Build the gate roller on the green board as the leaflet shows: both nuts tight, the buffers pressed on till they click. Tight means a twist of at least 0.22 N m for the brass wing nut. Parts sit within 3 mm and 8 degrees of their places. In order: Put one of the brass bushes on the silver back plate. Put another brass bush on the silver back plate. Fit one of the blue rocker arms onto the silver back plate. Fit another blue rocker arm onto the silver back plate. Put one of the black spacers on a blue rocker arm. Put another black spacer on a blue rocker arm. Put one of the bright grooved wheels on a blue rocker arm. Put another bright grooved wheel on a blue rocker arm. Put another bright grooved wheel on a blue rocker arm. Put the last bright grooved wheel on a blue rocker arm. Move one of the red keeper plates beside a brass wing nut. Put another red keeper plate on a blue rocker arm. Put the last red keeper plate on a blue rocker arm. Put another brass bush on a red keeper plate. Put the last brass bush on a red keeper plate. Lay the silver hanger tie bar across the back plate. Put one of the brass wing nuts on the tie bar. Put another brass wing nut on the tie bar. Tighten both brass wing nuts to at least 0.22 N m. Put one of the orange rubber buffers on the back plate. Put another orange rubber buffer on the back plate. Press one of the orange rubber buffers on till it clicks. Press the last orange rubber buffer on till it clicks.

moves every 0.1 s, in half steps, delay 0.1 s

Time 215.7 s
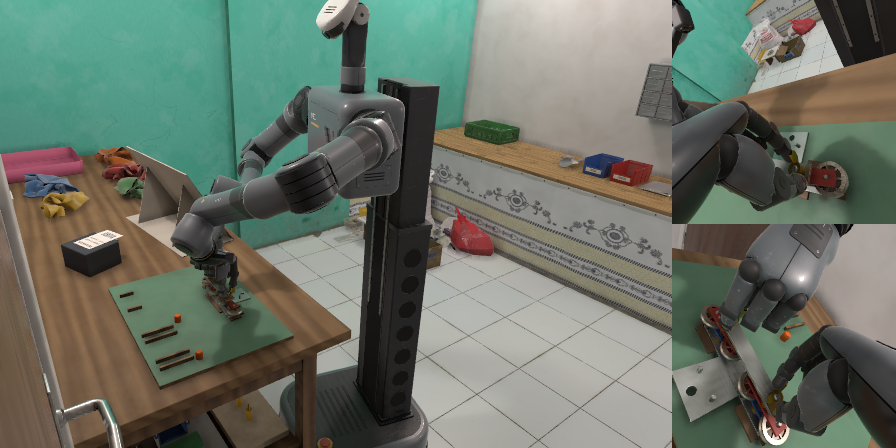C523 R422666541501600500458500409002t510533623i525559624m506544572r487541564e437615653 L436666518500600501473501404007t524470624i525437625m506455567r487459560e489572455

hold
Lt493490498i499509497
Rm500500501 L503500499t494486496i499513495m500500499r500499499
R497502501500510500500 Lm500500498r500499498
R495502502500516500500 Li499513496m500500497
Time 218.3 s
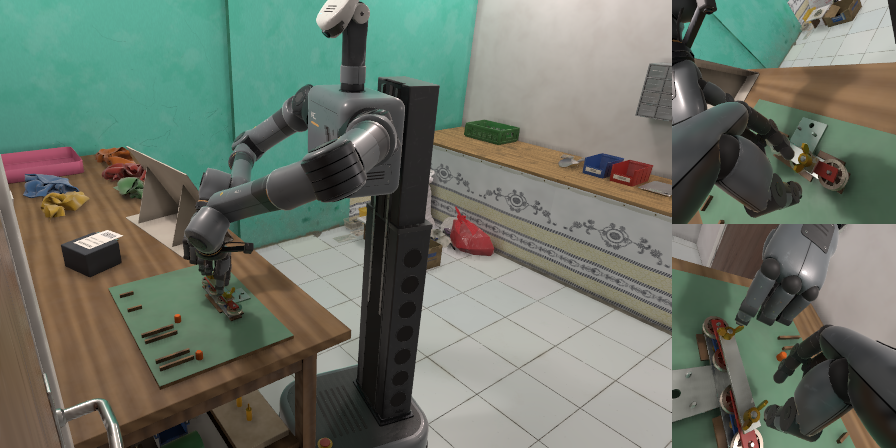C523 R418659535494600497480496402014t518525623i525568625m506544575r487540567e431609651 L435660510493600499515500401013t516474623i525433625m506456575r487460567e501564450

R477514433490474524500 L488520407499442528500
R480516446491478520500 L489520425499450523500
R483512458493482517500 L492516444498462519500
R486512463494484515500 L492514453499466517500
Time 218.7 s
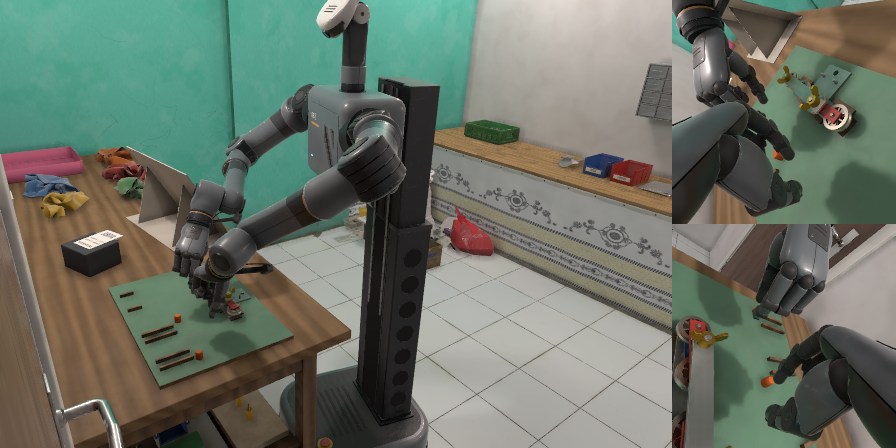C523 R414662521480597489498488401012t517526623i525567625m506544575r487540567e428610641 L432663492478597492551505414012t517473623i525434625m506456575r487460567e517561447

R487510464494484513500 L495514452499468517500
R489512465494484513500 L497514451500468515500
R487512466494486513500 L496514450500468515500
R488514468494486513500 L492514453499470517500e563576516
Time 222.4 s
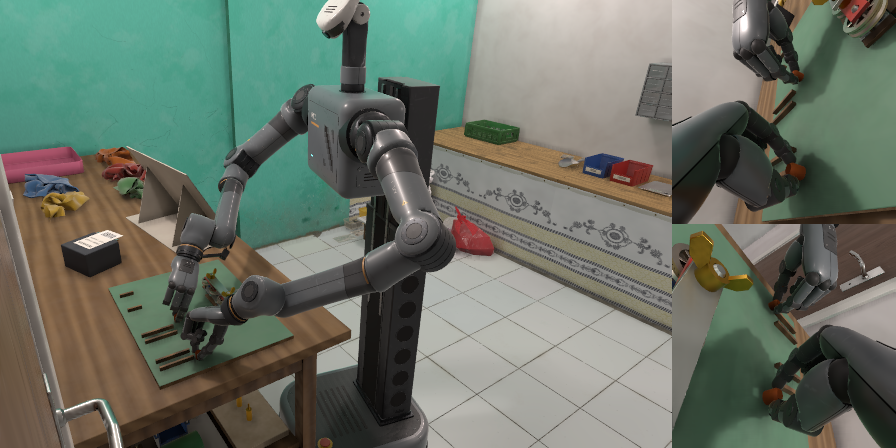C523 R408677506466591475523482404002t516533623i524558625m506544569r487540561e429615627 L430677472465590476582518446001t516467623i525441624m506456569r487460561e544599456

R502494501m500500497r500501497 Lm500500497r500499497
R506474507500502500500
R516456518500510500500 Lt503491497m500500497
R533456534500522500500m500501498r500501499 Lm500499498r500499499
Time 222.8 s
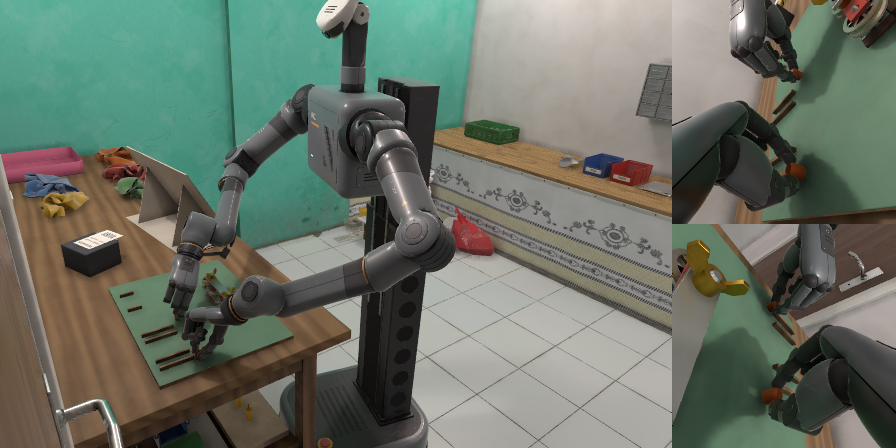C523 R409674507466591475522482404002t516533623i525558625m506544566r487541558e428615628 L430678472465590476582518446002t516467623i525441624m506456566r487459558e544599456

R546466549500532500500
R551474557499538502500 L502498501
R552480560499538502500e570548544
R552484560500538500500e569540537
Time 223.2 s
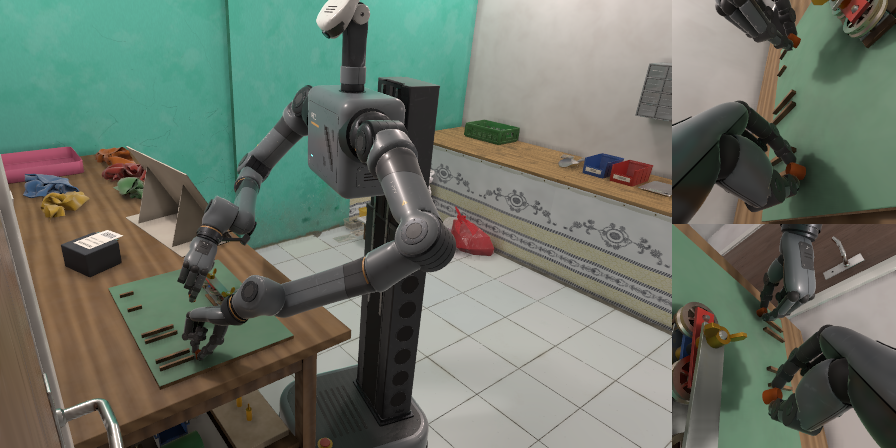C523 R417667516462591482502482402002t516533623i525558625m506545564r487542557e439624637 L430677472465590476582518446002t516467623i525441624m506455564r487458557e544599456

R552486560500538500500e572536531
R554486561502540501500e574532526
R555492559502540501500
R550510555502538501500
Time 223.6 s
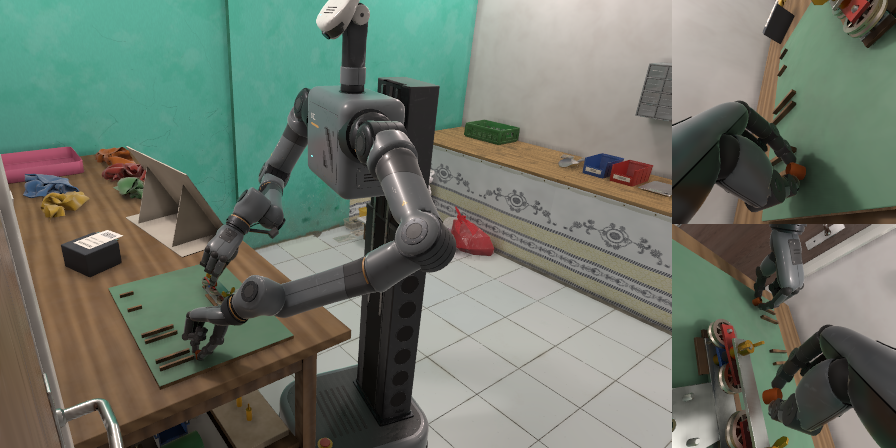C523 R428663530458591494474482405002t516533623i525558625m506545564r487542557e454631645 L430677472465590476582518446002t516467623i525441624m506455564r487458557e544599456

R542532544502534501500
R526546526500522500500
R509546508
R502528501502502501500
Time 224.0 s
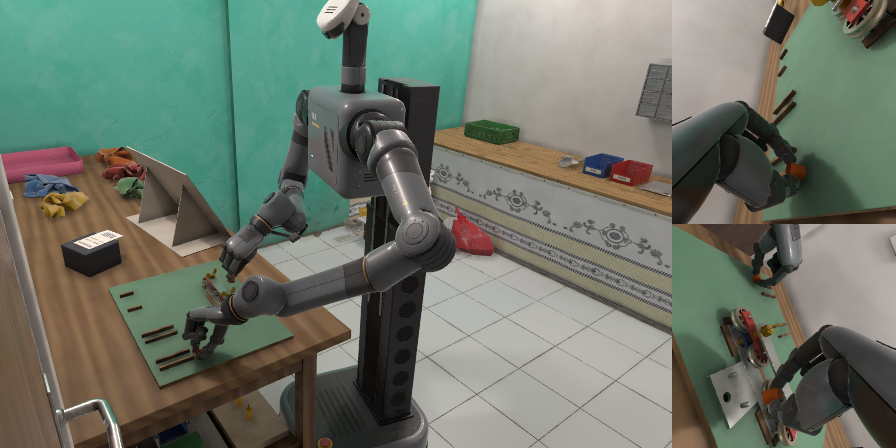C523 R436668540458591503453482414002t516533623i525558625m506545564r487542557e468635648 L431677472465590476582518446002t516467623i525441624m506455564r487458557e544599456

hold
R502502501
hold
hold
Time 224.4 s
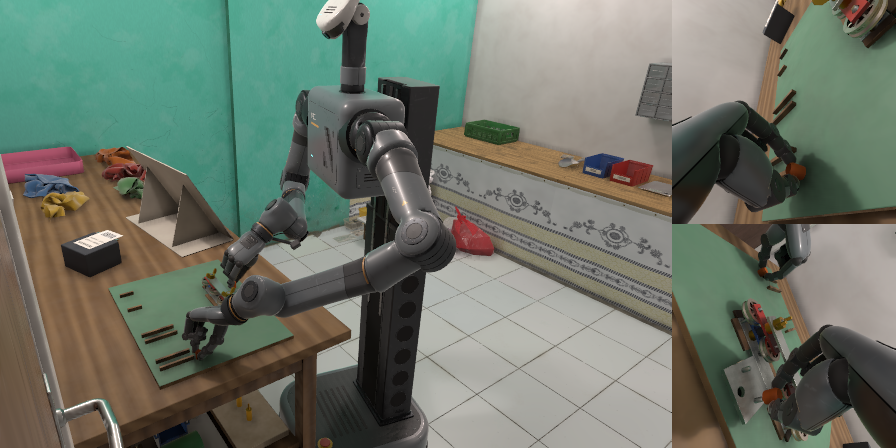C523 R436671540458591505452482414002t516533623i525558625m506545564r487542557e469636648 L430677472465590476582518446002t516467623i525441624m506455564r487458557e544599456

R500502500
R500504500
R500506500
R500506500
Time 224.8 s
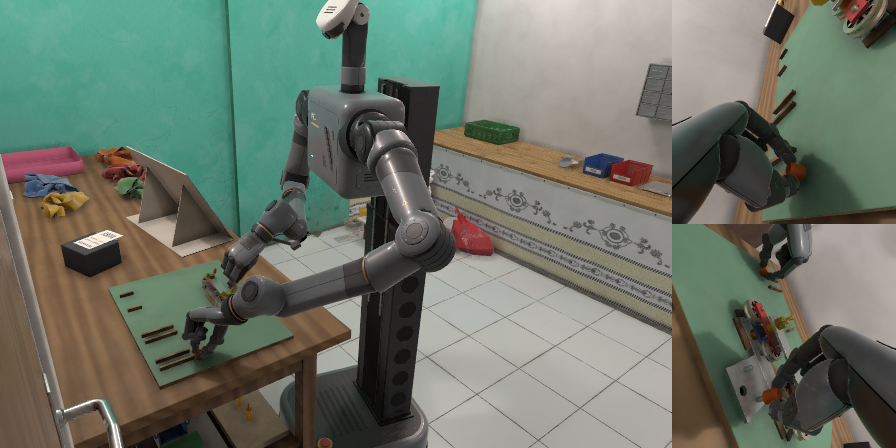C523 R436672540458591505452482414002t516533623i525558625m506545564r487542557e469636648 L430677472465590476582518446002t516467623i525441624m506455564r487458557e544599456

R500506500
R500504500t504509497r500501499
R500506500
R500506500
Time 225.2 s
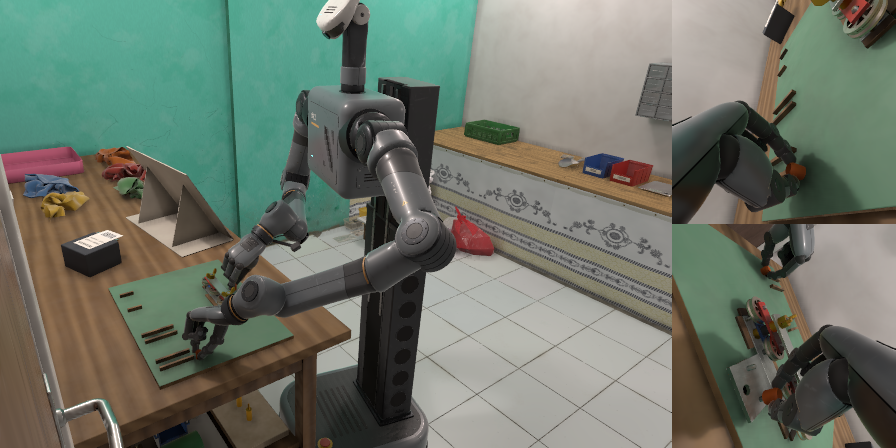C523 R436673540458591505452482414003t517532623i525558625m506545564r486542557e469636648 L431677472465590476582518446002t516467623i525441624m506455564r487458557e544599456

R500508500
R500508500
hold
hold
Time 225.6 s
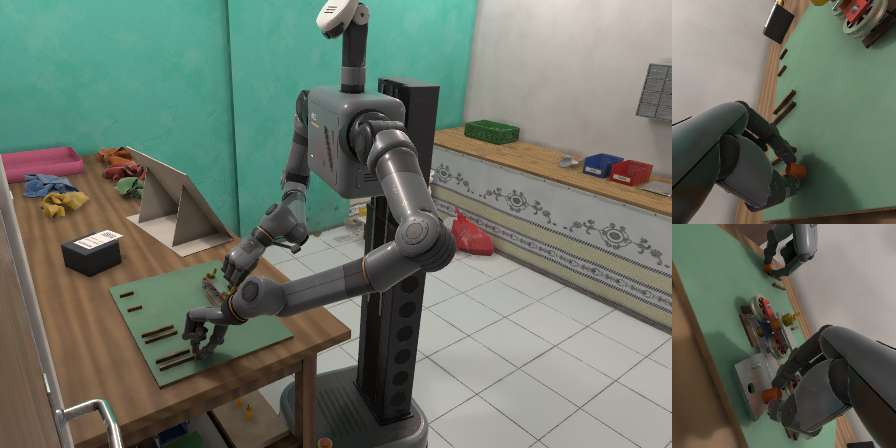C523 R436675540458590505452482414003t517532623i525558625m506545564r486543556e469636648 L431677472465590476582518446002t516467623i525441624m506455564r487458557e544599456

Rt502509498
R500502500t501504499i500496499
Rt500499500i500501500
R500498500i500501500
R500490500t500498500i500502500
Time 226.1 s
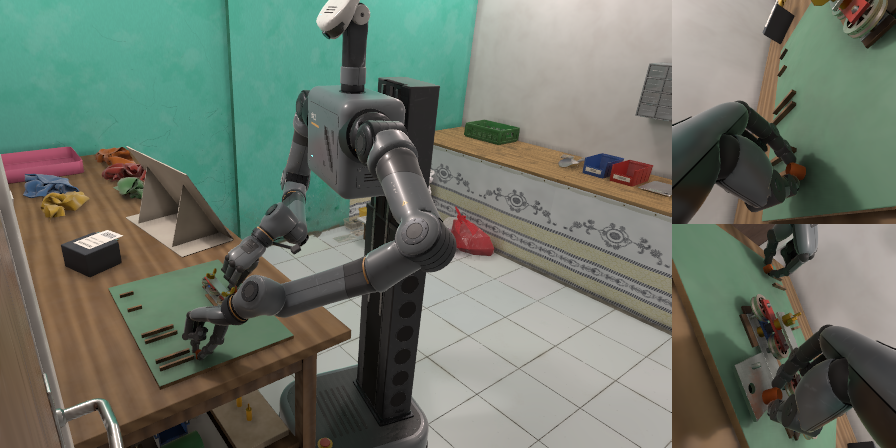C523 R436675540458591505452482414004t517531623i525559625m506545564r486543556e469636648 L431677472465590476582518446002t516467623i525441624m506455564r487458557e544599456

R499482502t500498500i500502500
R502480505503500499500t500497500i500503500
R504484511505500498500i500504500m500500502r500499502e492496503
R506488516508500497500t500499500m500500506r500499505 Lt504491498m500500499r500499499
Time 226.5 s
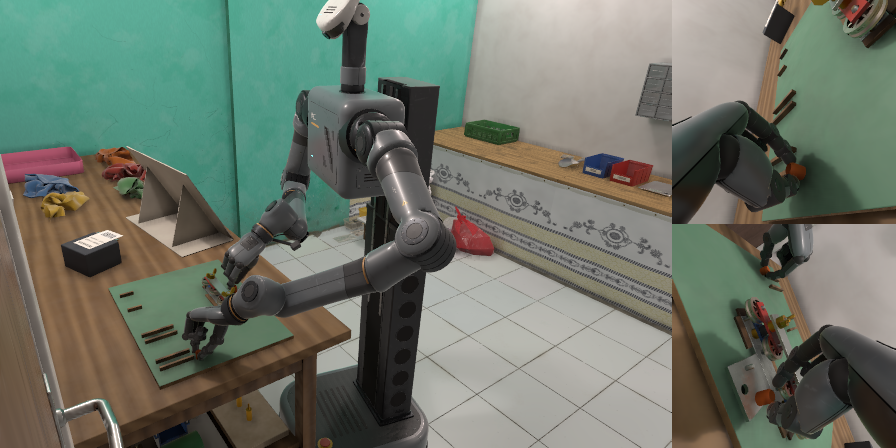C523 R436672540458591505452483414008t517529623i525562625m506545564r486543556e469636649 L430677472465590476582518446002t516467623i525441624m506455564r487458557e544599456

R508496521511500496500m500498507r500499505
R506500516508500497500m500499507r500499505
R505504509505500498500m500500505r500499505
R501506503r500499505
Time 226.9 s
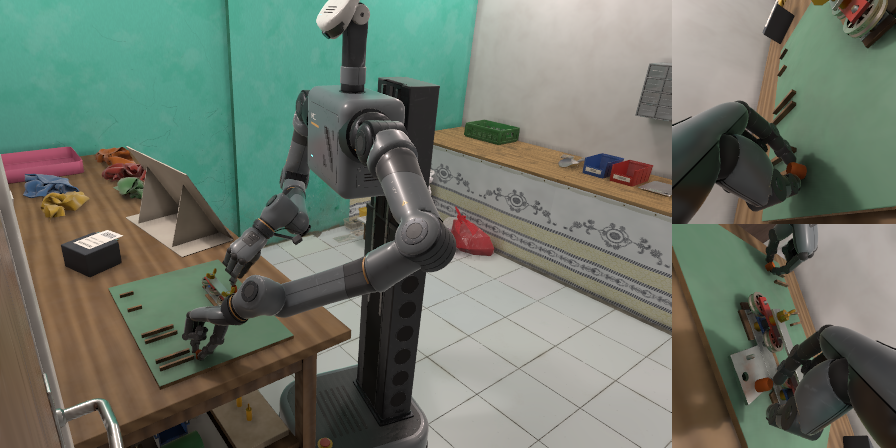C523 R438671544460591511452489413010t517528623i525565625m506543571r487541562e468635650 L430677472465590476582518446002t518467623i525441624m506455563r486457556e544599456

R500508500502500501500m500500502
R500510500m500500501
R499512502i500501500
R499516502 Lt501491498
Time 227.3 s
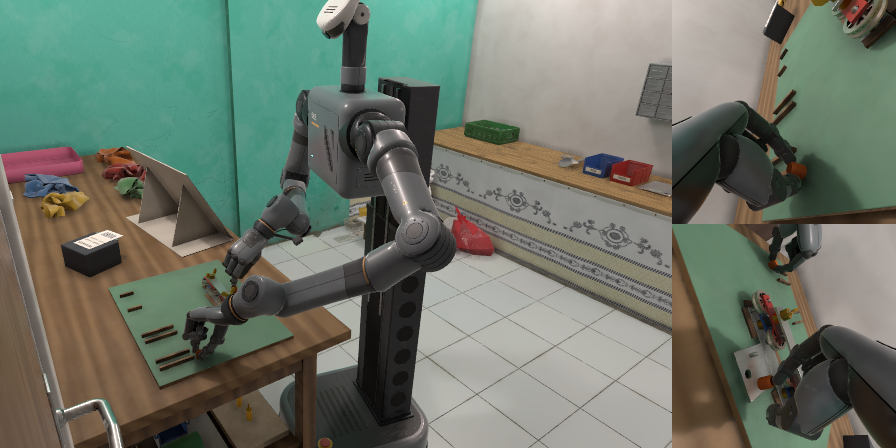C523 R438671544460591511452490413010t517528623i525564625m506544575r487540567e468635650 L431677472465590476582518446002t518467623i525441625m506455563r486457556e544599456

R499518502
R500520504i500502501
R500522504
hold
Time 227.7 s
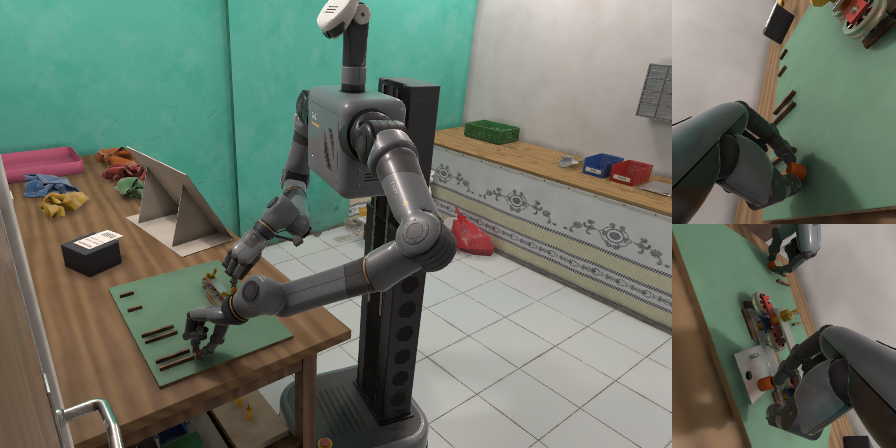C523 R438672544459591510452488413010t517528623i525564624m506544575r487540567e469635650 L431677472464590476582518446002t517467623i525441624m506455563r486457556e544599456

Ri500503501
hold
Ri500503502
R498522506i500504502
R497524507
R496526509
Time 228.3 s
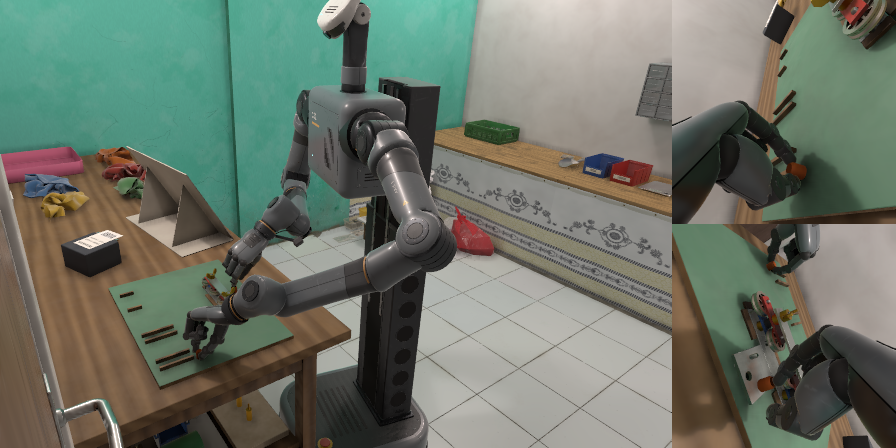C523 R438672544459591510452488413009t517528623i525563625m506544575r487540567e469635650 L431677472464590476582518446002t517467623i525441624m506455563r486457556e544599456

R495526507i500505501
R495526502
R496526500i500506501
R498524499
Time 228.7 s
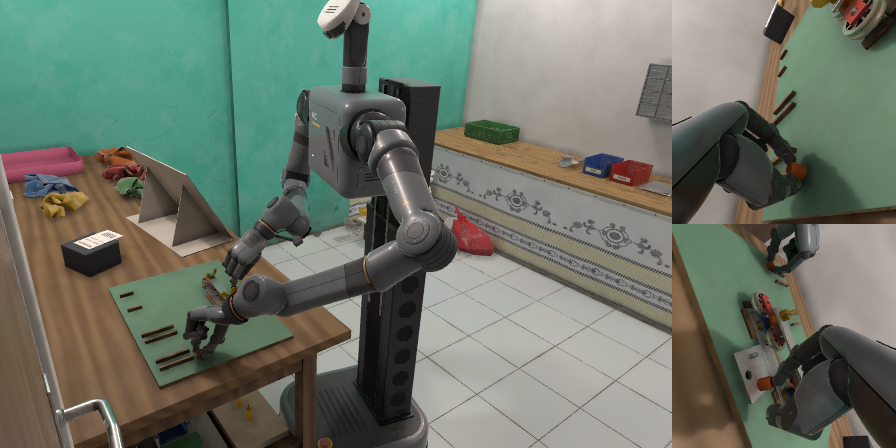C523 R438672544459591509452488413009t517528623i525563624m506544575r487540567e469635650 L431677472464590476582518446002t517467623i525441624m506455563r486457556e544599456

R502524501i501508502
R506524502i501509503
R507524505
R508524508i501510503
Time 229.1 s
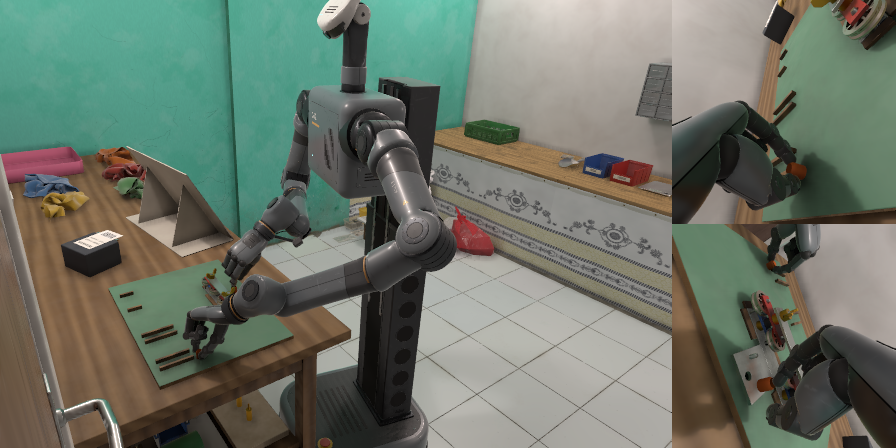C523 R438672544459591510452488413009t517527623i525562624m506544575r487540567e469635649 L431677472464590476582518446002t517467623i525441624m506455563r486457556e544599456

R505526509
R501526507 L499502497
R496526505
R495526502
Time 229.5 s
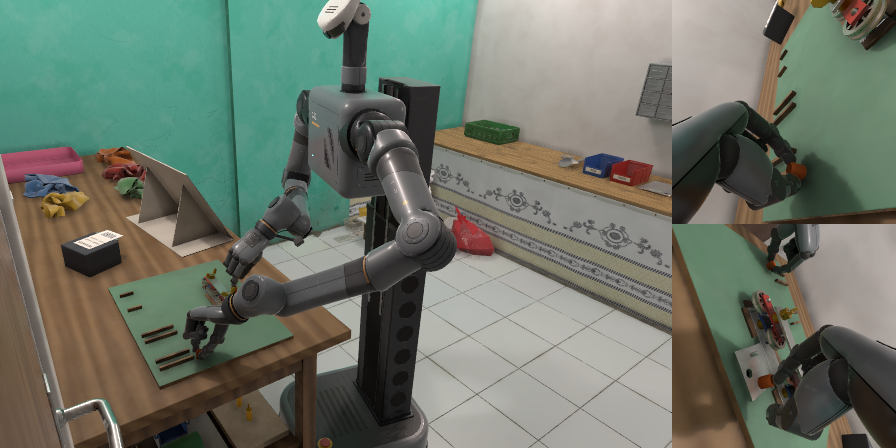C523 R438672545459591510452487413011t517527623i525566625m506544575r487540567e469635651 L431677472464590476582518446002t517467623i525441624m506455563r486457556e544599456

hold
R498526499
hold
hold
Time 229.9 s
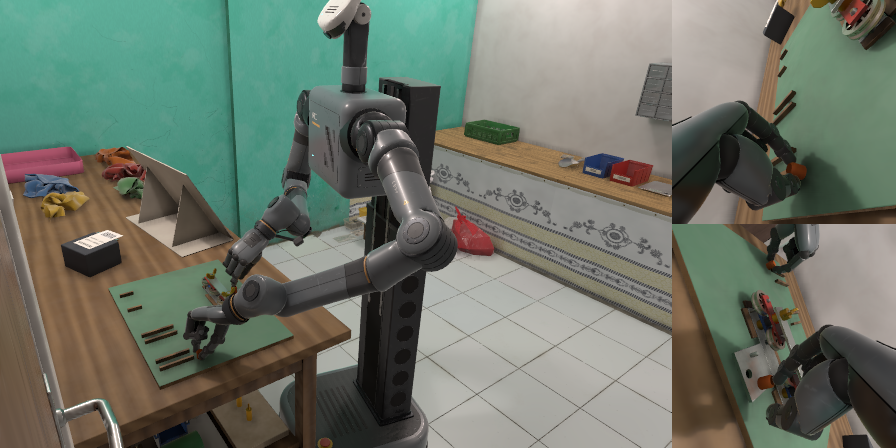C523 R438672544459591510452487413010t517527623i525565625m506544575r487540567e469635650 L431677472464590476582518446002t517467623i525441624m506455563r486457556e545599456

hold
R499508502 L500482511501496498500
R499492502i501509501 L502464529501490498500
R496472500i501508501 L509460560500482500500t501491497
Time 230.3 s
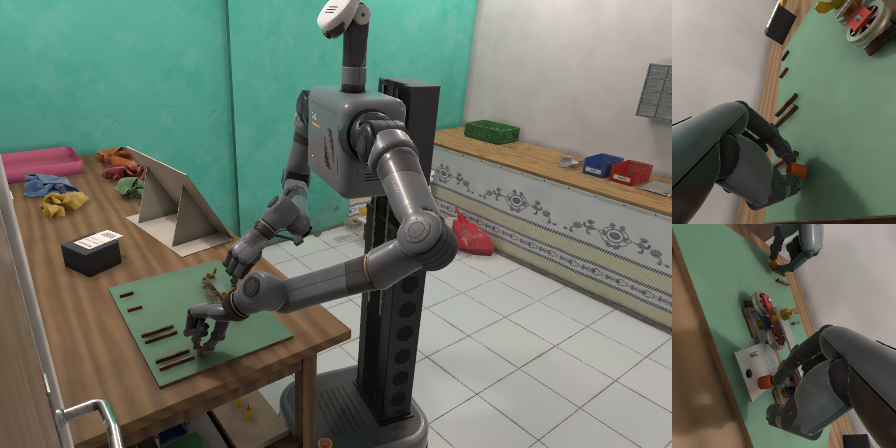C523 R438672545460591511452489413011t517527623i525567626m506544575r487540567e469635650 L431674474465591476583518447002t517467623i525441624m506455563r486457556e545598456

R492454503501498498500i500500499e484496497 L517460586500474500500
R485450509498496488500i499494499e474488509 L522460599500468500500
R473458512495492476500i499493499e469482515 L521462603500466500500
R459470513494488469500 L518466604498466499500
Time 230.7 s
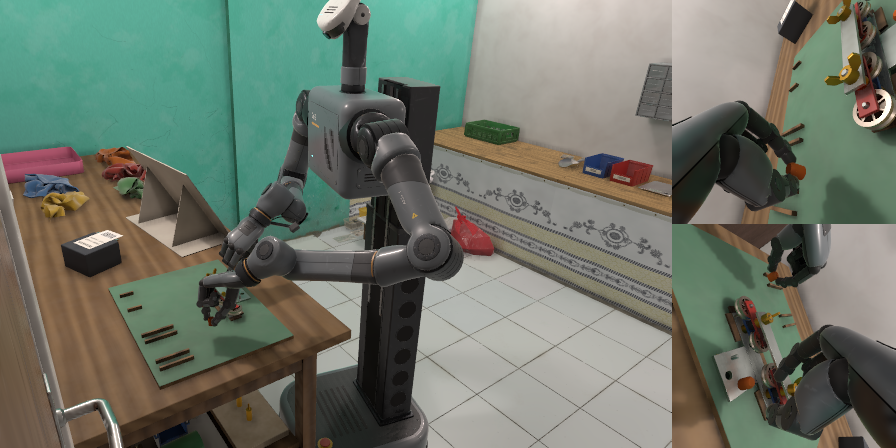C523 R436663546465593510454492412012t517528623i525568625m506544575r487540567e466634650 L435666492471591470592518465002t516467623i525441624m506455563r486457556e551608463

R454480515494486469500 L518468604498466499500e484586578
R452486516494486469500 L520466605500466500500e474582585
R453492519494488469500 L520466605500466500500e464578593
R458502517493490471500 L519478606498466499500e457570603
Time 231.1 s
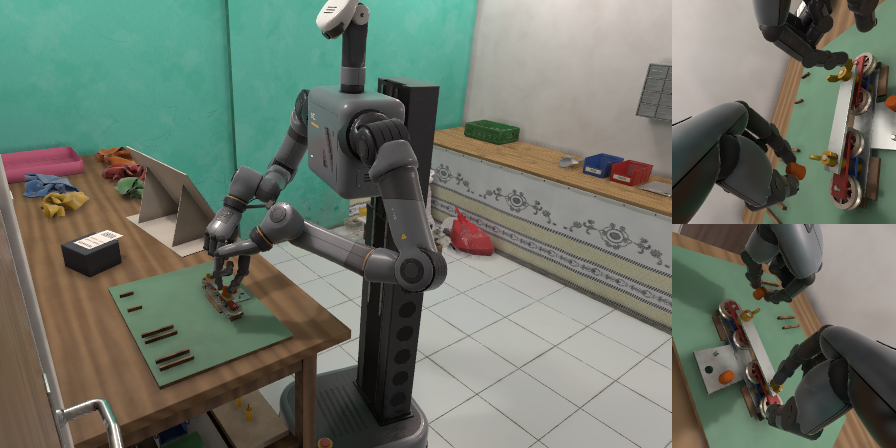C523 R426659549490599503463499407010t517528623i525565625m506544575r487540567e456627657 L439657516481591463598518493002t516467623i525441624m506455563r486457556e547630485

R464508513493492477500 L519496602498468499500e458556602
R477506507495496487500 L513536571500472500500e475534577
L506574535500478500500e493516545
L503580512501488498500e503504519
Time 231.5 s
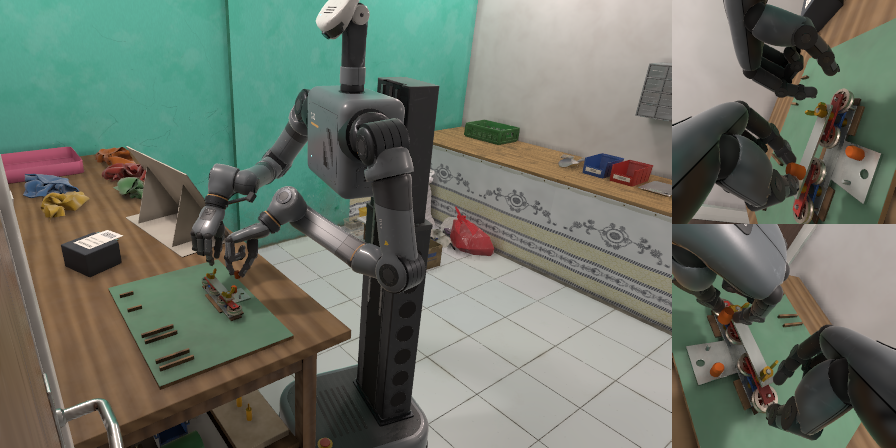C523 R421660551501600499466500406010t517528623i525565625m506544575r487540567e452623659 L442661531489590459598518512002t516467623i525441624m506455563r486457556e541638499

L501562503
L501534498500500500500
hold
hold
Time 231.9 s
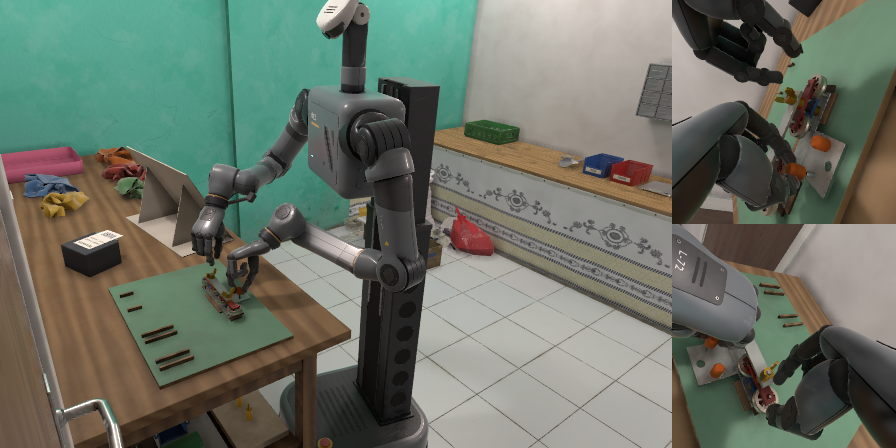C523 R421660551501600499466500406010t517528623i525565625m506544575r487540567e453623659 L442672532490590458597517515002t516467623i525441625m506455563r486457556e542638502

hold
L500502500
L499504502
L501504503501500503500
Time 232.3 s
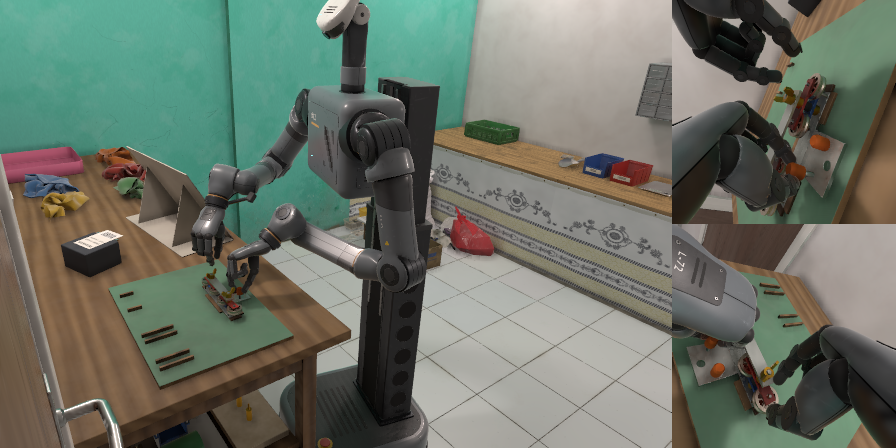C523 R421660551501600499466500406010t517528623i525565625m506544575r487540567e453623659 L442672532490590458597517515002t516467623i525441625m506455563r486457556e542638502

L501504503
L502506501
L500506500
L500506500
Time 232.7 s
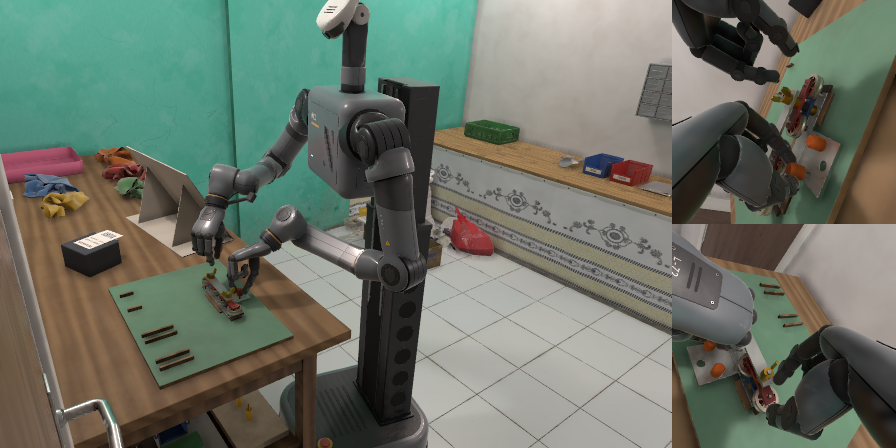C523 R421660551501600499466500406010t517528623i525565625m506544575r487540567e453623659 L442673532489590459597518515002t516467623i525441625m506455563r486457556e542638501

L500506500
L500506500
L500506500
L500508500
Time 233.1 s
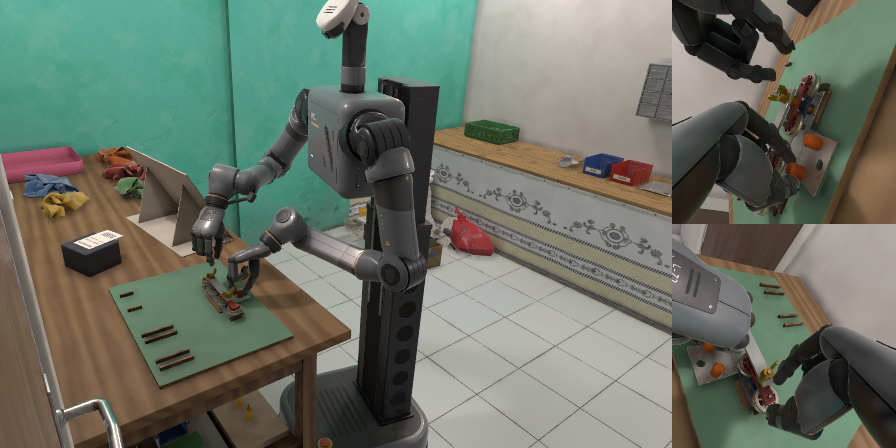C523 R421660551501600499466500406010t517528623i525565625m506544575r487540567e453623659 L442675532489590459597518515002t516467623i525441625m506455563r486457556e542638501

Lt503491498
hold
hold
Lt502495499i500505499
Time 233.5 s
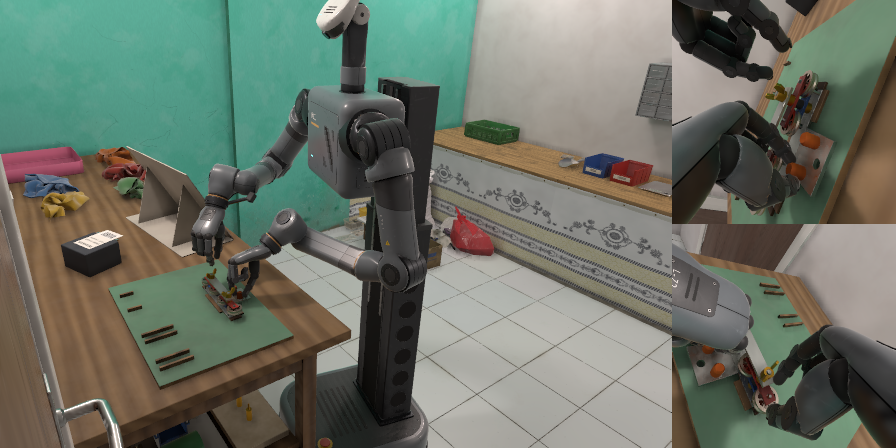C523 R421660551501600499466500406010t517528623i525565625m506544575r487540567e453623659 L442676532489590459597518515002t516467623i525441625m506455563r486457556e542638501

L500502500t499500500i500501500
Lt500501500i500499500
L500498500t500502500i500499500
L500490500t500502500i500498500
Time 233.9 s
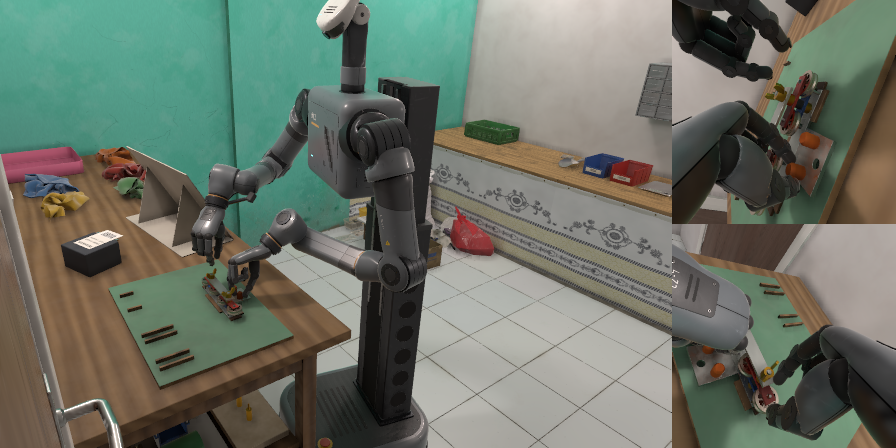C523 R421660551501600499466500406010t517528623i525565625m506544575r487540567e453623659 L442676532489590459597518515005t516469624i525440625m506455563r486457556e542638501

L501482498t500502500i500497500
L504480500499500497500t500502500
L511484500498500495500i500497500m500501505r500502504
L517488501500500491500t501502500m500500506r500503506
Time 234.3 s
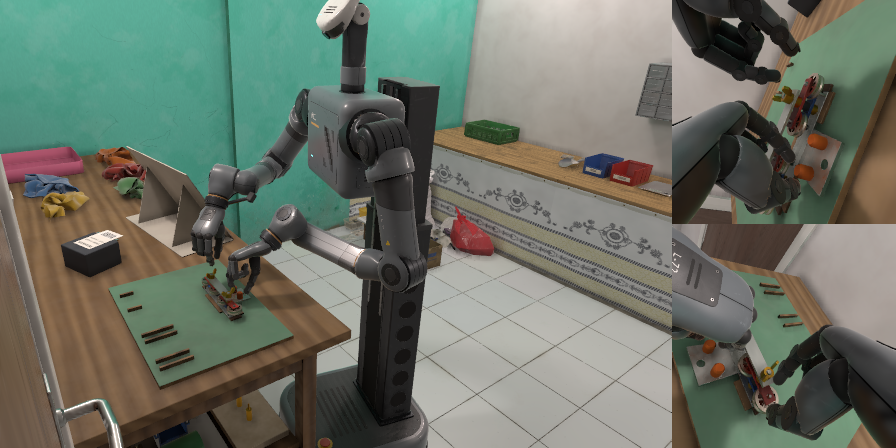C523 R421660551501600499466500406010t517528623i525565625m506544575r487540567e453623659 L443672532490590458597517515009t516471624i525437625m506455563r486457556e543638502

L522496501499500487500t501501500m500499507r500502508
L517500501498500488500m500500506
L509504500499500493500m500500505r500500504
L503508499
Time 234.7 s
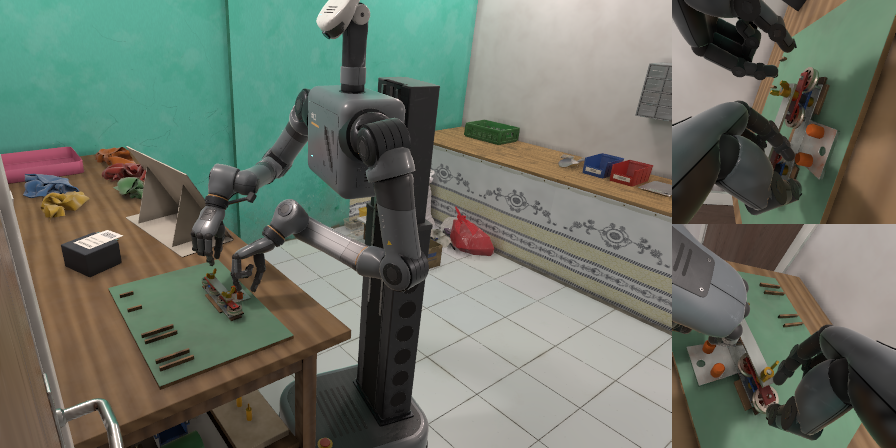C523 R421660551501600499466500406010t517528623i525565625m506544575r487540567e453623659 L447671532497591458598510515010t517472624i525435625m506456572r487460564e544638503

L500510500m500500502r500500502
L502510501
L502514501i500499500
L503516499
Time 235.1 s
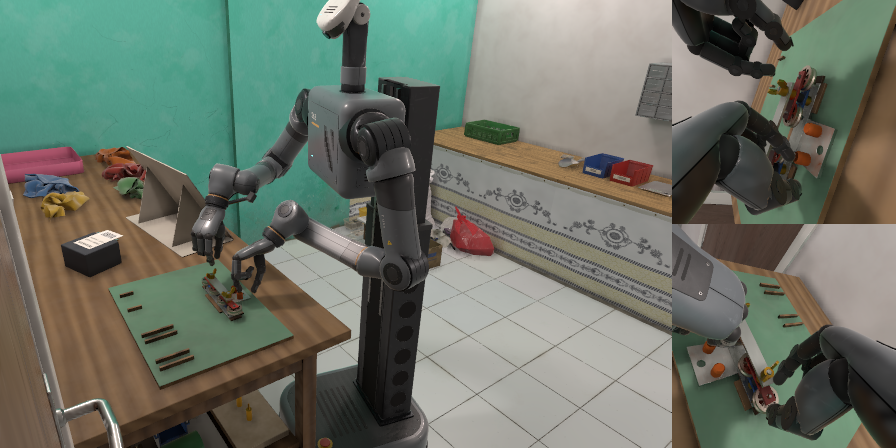C523 R421660551501600499466500406010t517528623i525565625m506544575r487540567e453623659 L447672532497591458598510515010t517472624i525435625m506456575r487460567e544638503

L501518498
L502520496
L503522497i500498501
R498502499
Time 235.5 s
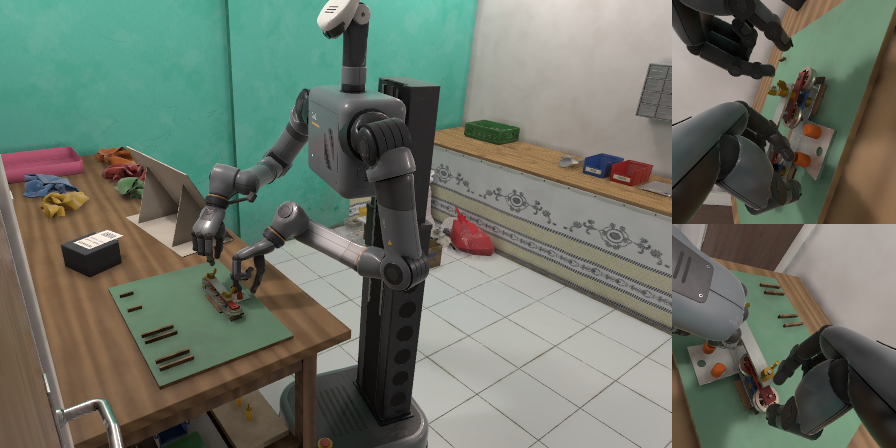C523 R421660551501600499466500406010t517528623i525565625m506544575r487540567e453623659 L446673532496591458598511515010t517472624i525436624m506456575r487460567e544638503

hold
Li500497502
hold
R495498502t500496500i500504500 L503518499i500496502
R485490515501504498500t500491500i501509500 L503506499
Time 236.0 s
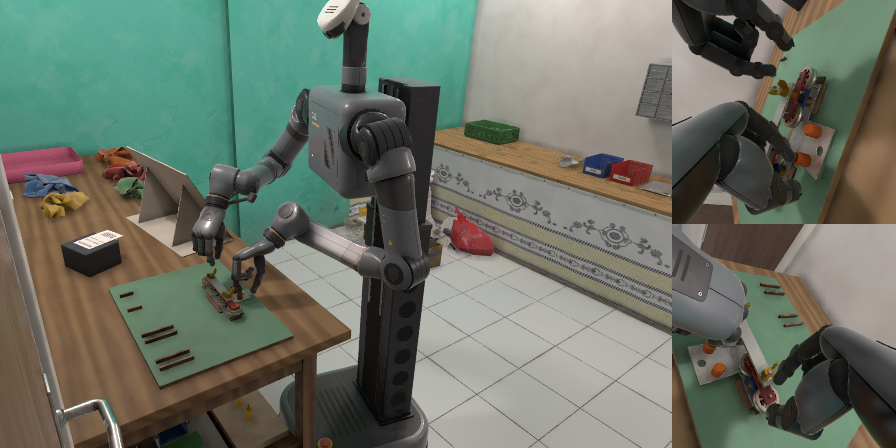C523 R421660551501600499466500406010t517527623i525565625m506544575r487540567e453623659 L447673532495591458598512515009t517472624i525437625m506456575r487460567e544638503

R469482532501510498500t500489500i501511500 L503492497501500494500t500502500i501493501e494500498
R454472550500516500500 L502474494t500508500i501487500e493500495
R447466557502520501500 L501458487501500498500t500511500i501488499
R455470554502518501500 L503450464510504498500t500509500i501494499
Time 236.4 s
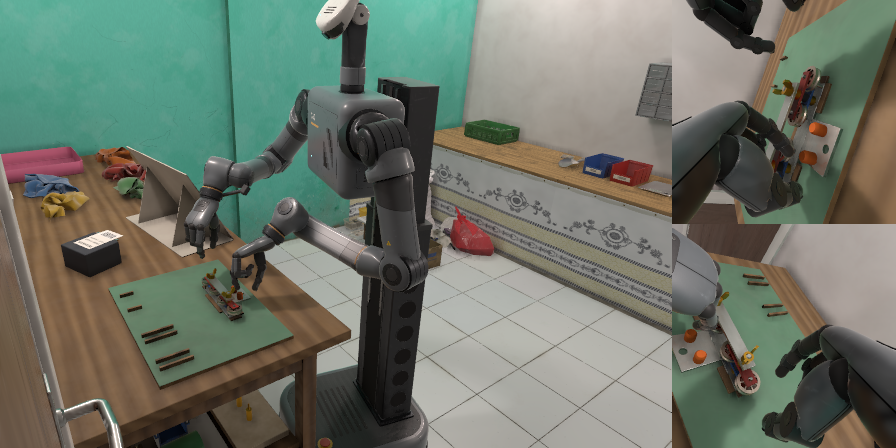C523 R414656559501600500458500409027t517517623i526576625m506544575r487540567e453620663 L447669531498591458598509515019t517477624i526427626m506456575r487460567e543638502

R465476539500514500500 L506450437519508495500
R480486520 L507456418527510494500
L507464409528510497500
L507466405528510497500
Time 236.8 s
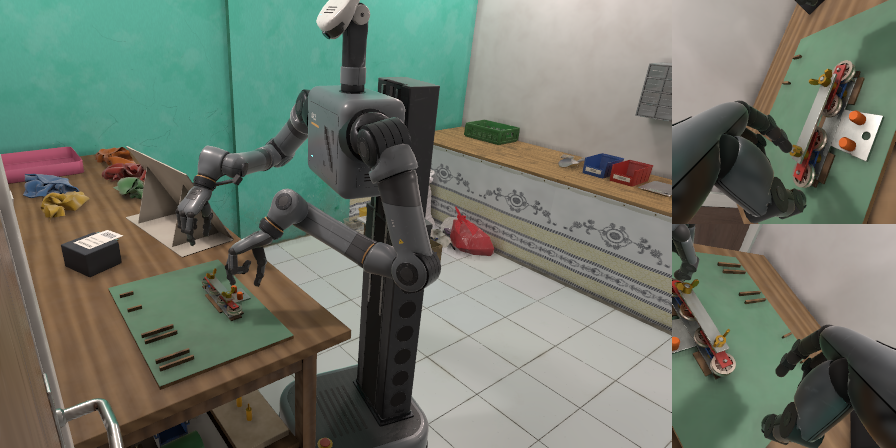C523 R407652566501600500450500413028t517516623i526577625m506544575r487540567e453616668 L448659518499596473599504510027t517483624i526423625m506456575r487460567e549634495

L505466408526510496500e540458454
L504468417524510495500e529506539
L506474422523510497500e511542601
L509488434519506497500e497534577
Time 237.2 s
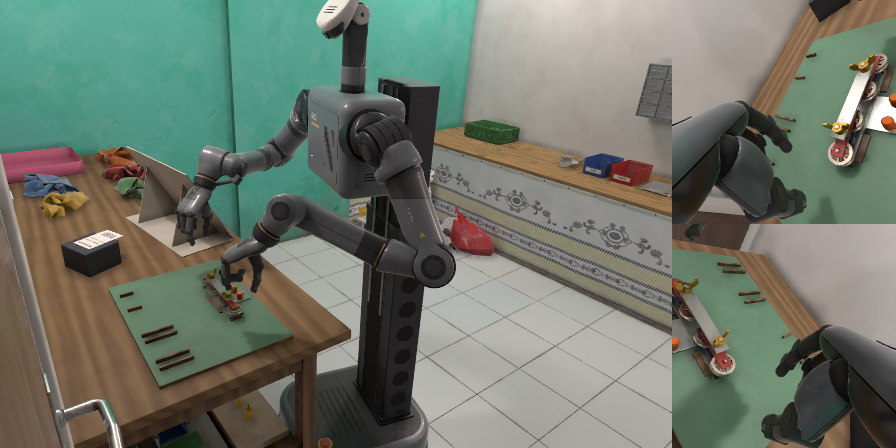C523 R407652565501600500451501413028t517516623i526577625m506544575r487540567e453616668 L450653499500600492600500503028t517484624i526423625m506456575r487460567e558629491

L506498450512504498500e494508519
L502502470
L499502487
L499500497500500500500
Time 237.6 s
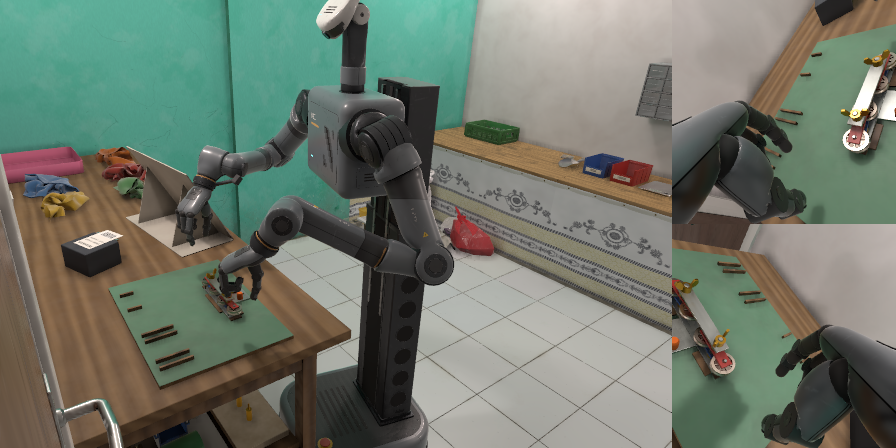C523 R407652565501600500451501413028t517516623i526577625m506544575r487540567e453616668 L451652491500600500600500500028t517484624i526423625m506456575r487460567e557633500

hold
hold
hold
hold
